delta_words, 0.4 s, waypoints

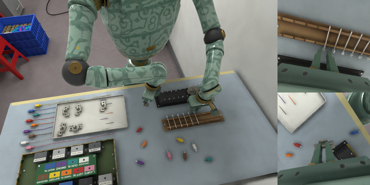R 37 667 388, -15 99 3, 28 1 96, 11. L 293 731 357, 0 100 1, -98 0 -17, 17. Base. Camera 769, 0 84 54, 100 0 0

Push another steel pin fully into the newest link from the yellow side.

R right 45 up 1 away 19 ccw 26 close 11 L down 17 near 1 tipnear 1 B500500500
